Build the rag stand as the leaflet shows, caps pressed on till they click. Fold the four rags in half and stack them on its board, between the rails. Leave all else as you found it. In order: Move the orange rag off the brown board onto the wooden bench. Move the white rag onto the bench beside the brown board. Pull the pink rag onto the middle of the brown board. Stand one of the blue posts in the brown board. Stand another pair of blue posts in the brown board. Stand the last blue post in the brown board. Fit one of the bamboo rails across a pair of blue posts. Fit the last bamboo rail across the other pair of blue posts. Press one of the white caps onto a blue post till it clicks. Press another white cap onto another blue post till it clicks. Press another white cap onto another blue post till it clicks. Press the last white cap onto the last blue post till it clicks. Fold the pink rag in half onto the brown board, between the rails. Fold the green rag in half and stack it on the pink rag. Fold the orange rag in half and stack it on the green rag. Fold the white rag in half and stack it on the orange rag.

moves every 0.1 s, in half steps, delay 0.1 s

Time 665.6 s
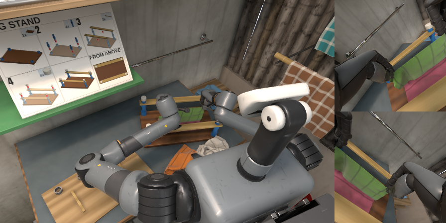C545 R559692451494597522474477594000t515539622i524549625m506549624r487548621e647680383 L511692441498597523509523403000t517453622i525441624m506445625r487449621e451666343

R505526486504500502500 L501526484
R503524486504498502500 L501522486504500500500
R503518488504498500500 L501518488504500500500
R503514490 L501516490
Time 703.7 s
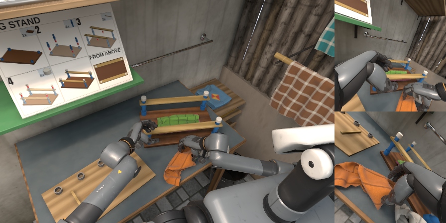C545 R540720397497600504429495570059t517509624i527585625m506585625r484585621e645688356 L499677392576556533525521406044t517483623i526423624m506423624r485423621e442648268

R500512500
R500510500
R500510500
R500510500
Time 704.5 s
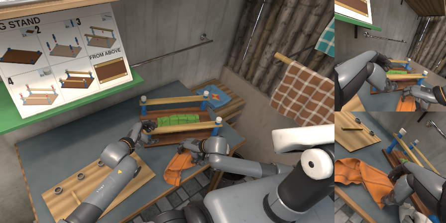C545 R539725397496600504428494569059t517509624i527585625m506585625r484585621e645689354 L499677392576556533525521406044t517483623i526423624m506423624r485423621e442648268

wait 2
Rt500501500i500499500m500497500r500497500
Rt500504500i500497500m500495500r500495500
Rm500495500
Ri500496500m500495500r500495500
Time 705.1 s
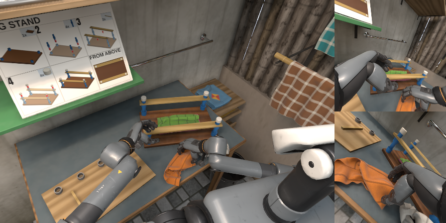C545 R539725397496600504428494569055t517511624i527583625m506581625r484581621e645689354 L499677392576556533525521406044t517483623i526423624m506423624r485423621e442648268

Rt500503500i500496500m500495500r500495500
Rt500504500i500495500m500495500r500495500
Ri500495500m500495500r500495500
Rt500504500i499494500m500495500r500495500
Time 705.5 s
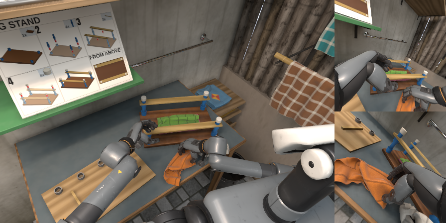C545 R539725397496600504428494569045t517515624i526578625m506575625r485575621e645689354 L499677392576556533525521406044t517483623i526423624m506423624r485423621e442648268

Rt500505500i499494500m500495500r500495500
Ri499493500m500495500r500495500
Rt500505500i499493500m500495500r500495500
Rt500506499i499493499m500495500r500495500
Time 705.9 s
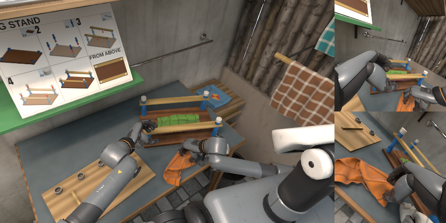C545 R539725397496600504428494569033t517520624i526570625m506569625r485569621e645689354 L499677392576556533525521406044t517483623i526423624m506423624r485423621e442648268

Rt500506499i499493499m500495500r500495500
Rt500506500i499494500m500495500r500494500
Rm500495500r500494500
Rt500504500i500495500m500495500r501494500
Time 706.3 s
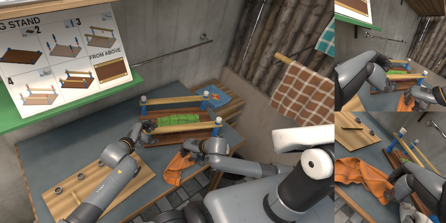C545 R539725397496600504428494569019t517527624i525562625m506562625r486562621e645689354 L499677392576556533525521406044t517483623i526423624m506423624r485423621e442648268

Rt500505500i499494500m500495500r501494500
Rt500506500i499494500m500495500r501494500
Ri499494500m500494500r501494500
Rt499506500i499493500m500494500r501494500
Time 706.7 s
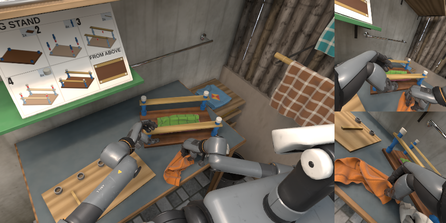C545 R539725397496600504428494569005t517533624i524554625m506555625r487554621e645689354 L499677392576556533525521406044t517483623i526423624m506423624r485423621e442648268

Rt499506500i499493499m500494500r501494499
Rt500506500m500494500
Rt500508499m500495499
Rt501513496i499492497m500495497r500499500
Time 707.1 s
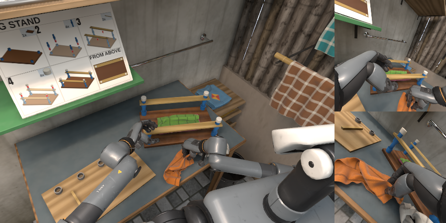C545 R539725397496600504428494569000t517535625i524552625m506551626r487548621e645689354 L499677392576556533525521406044t517483623i526423624m506423624r485423621e442648268

Rt503525491i499485494m500491495
Rt504534484i498479490m500488493
hold
hold
R500486500
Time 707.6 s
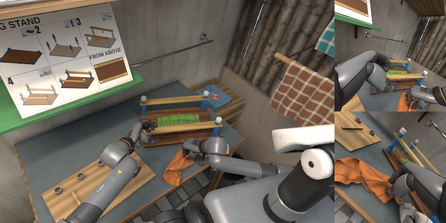C545 R539725397496600504428494569000t517536625i524550625m506552626r487548621e645689354 L499677392576556533525521406044t517483623i526423624m506423624r485423621e442648268

R500470498500502500500
R498452498502504500500e499490516
R496440498502504502500
R496434500502504502500
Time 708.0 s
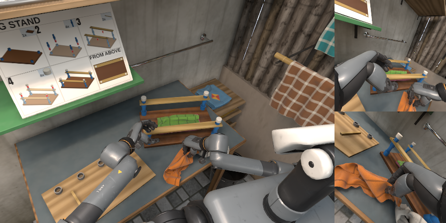C545 R539718397495600505429493571000t517536624i524550625m506552626r487548621e645688356 L499677392576556533525521406044t517483623i526423624m506423624r485423621e442648268

R496434500504506502500
R494434500504506502500
R492434498504506504500
R492434500506508504500
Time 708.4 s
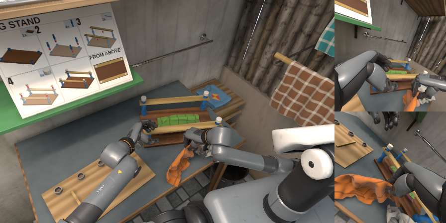C545 R538703397493599507433490573000t517536624i524550625m506552626r487548621e643686359 L499677392576556533525521406044t517483623i526423624m506423624r485423621e442648268

R492436501508510504500
R492436501508508504500
R492434501506508504500
R492434500506510506500e474486524
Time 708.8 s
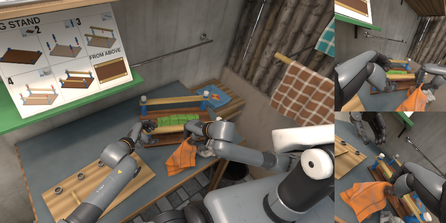C545 R536689397490599513438483577000t516536624i524550625m506552626r487548621e638685363 L499677392576556533525521406044t517483623i526423624m506423624r485423621e442648268

R490436499508510506500
R492434501508508504500
R492434503508508504500
R492436507508508504500
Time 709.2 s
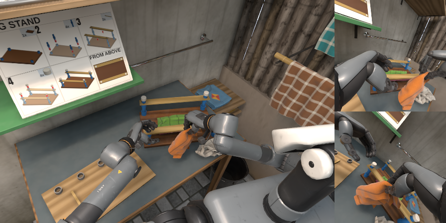C545 R534674398487597519444477580000t516536624i524550625m506552626r487548621e632682368 L499677392576556533525521406044t517483623i526423624m506423624r485423621e443648268

R493436512508506504500
R495436514508506506500
R495438516510506507500
R495438518510506505500
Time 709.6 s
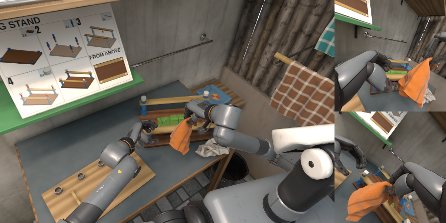C545 R532661401484595526450470581000t516537624i524550625m506552626r487548621e625678373 L499677392576556533525521406044t517483623i526423624m506423624r485423621e443648268

R495438520510506505500
R497438520510508505500e478466525
R497436518510508505500e478464525
R497436518510506505500e479466523
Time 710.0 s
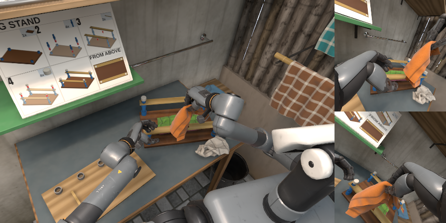C545 R531647405482593533455462581000t516537624i524550625m506553626r487548621e619672378 L499677392576556533525521406044t517483623i526423624m506423624r485423621e443648268

R495440520508506506500e479468519
R495446518508506504500
R497452514508504504500
R497464510506504504500
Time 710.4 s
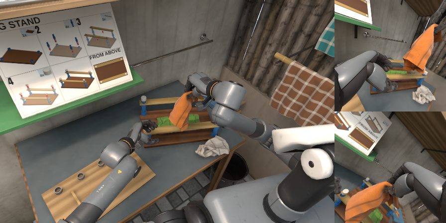C545 R530633410480589540460455580000t516537624i524550625m506553626r487548621e614663383 L499677392576556533525521406044t517483623i526423624m506423624r485423621e443648268

R500474508504502502500
R500486504
R500496500502500500500
hold
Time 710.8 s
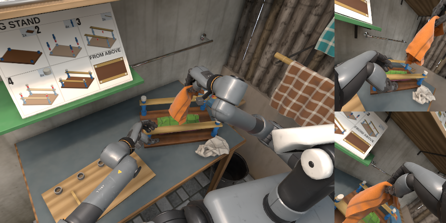C545 R530629411480589542462454580000t516537624i524550625m506553626r487548621e613661384 L499677392576556533525521406044t517483623i526423624m506423624r485423621e443648268

hold
hold
hold
hold
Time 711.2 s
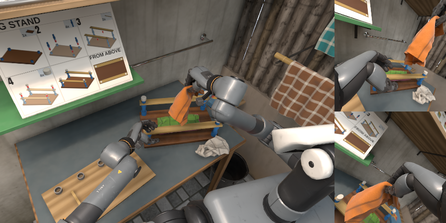C545 R530629411480588542462453580000t516537624i524550625m506553626r487548621e613661384 L499677392576556533525521406044t517483623i526423624m506423624r485423621e442648268

hold
hold
hold
hold
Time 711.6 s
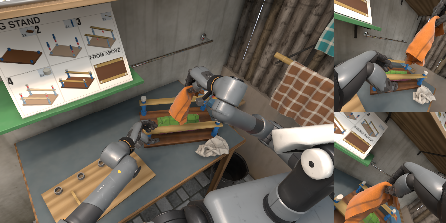C545 R530629411480588542462453580000t516537624i524550625m506553626r487548621e613661384 L499677392576556533525521406044t517483623i526423624m506423624r485423621e442648268

hold
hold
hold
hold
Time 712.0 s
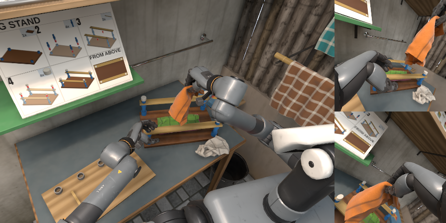C545 R530630411480588542462453580000t516537624i524550625m506553626r487548621e613661384 L499677392576556533525521406044t517483623i526423624m506423624r485423621e442648268

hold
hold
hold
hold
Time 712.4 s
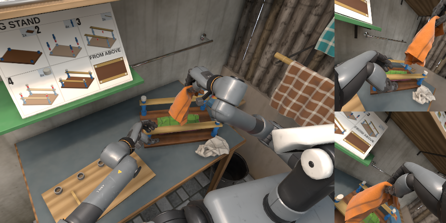C545 R530630411480588542462453580000t516537624i524550625m506553626r487548621e613661384 L499677392576556533525521406044t517483623i526423624m506423624r485423621e442648268

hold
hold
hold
R502500500500494500500 L500500502500500498500
R502498500500488500500 L502498506500502496500
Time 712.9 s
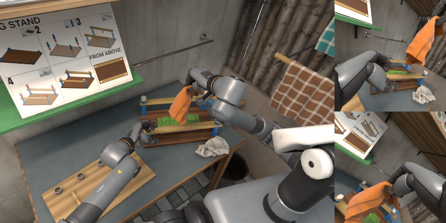C545 R530629411480588542462453580000t516537624i524550625m506553626r487548621e613661384 L499677392576556533525521406044t517483623i526423624m506423624r485423621e442648268

R502498500500482500500 L503496510498504494500
R504498500500476500500 L503498510499506492500
R504498500500474502500 L505498510499506490500
R504498500500474502500 L501496512499504490500e488428537
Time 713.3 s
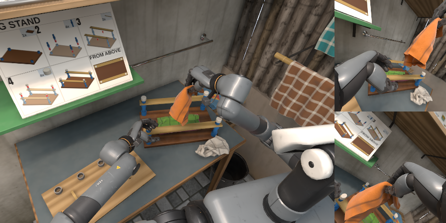C545 R530629411475588539451453574000t516537624i524550625m506553626r487548621e616663383 L500677394579553530523520405044t517483623i526423624m506423624r485423621e441642272

R504498500500472500500e512508493 L497496514499502490500e493426542
R504498500500472500500 L493494514499502492500e498440538
R504496498500474502500 L493494512499504492500e498466526
R504498498500474500500 L497496510499504490500e499484522
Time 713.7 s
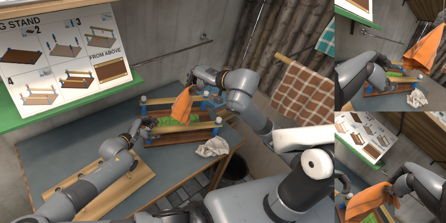C545 R530629410467588533437453562000t516537624i524550625m506553626r487548621e620666381 L500675397584547528522518404044t517483623i526423624m506423624r485423621e439628280

R502498498500472500500 L501498510499504490500e499498520
R502498500500472500500 L501498510499504490500
R502498500500474500500 L501498512499506490500
R502496500500474502500 L501496512499506490500
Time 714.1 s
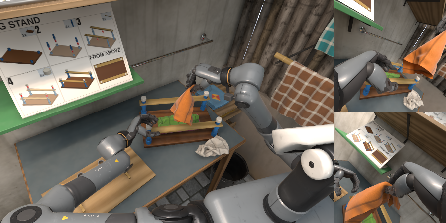C545 R531628410461588526426453548000t516537624i524550625m506553626r487548621e623668380 L500674399588541525520515403044t517483623i526423624m506423624r485423621e439626285

R504498500500472502500 L501496512499504490500
R504498500500472500500 L501496512499504492500
R502498500500474500500 L501496512500504492500
R502496500500474500500 L501498512499504490500
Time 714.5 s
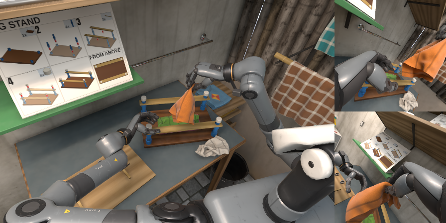C545 R531628410456588517418453532000t516537624i524550625m506553626r487548621e624668380 L501673402591535521517513402044t517483623i526423624m506423624r485423621e438628289

R502498500498474500500 L501498512499504490500
R502498500498472500500 L501496512499504490500
R502498500500472500500 L501496510499504490500
R502496500500474500500 L501496510499504492500
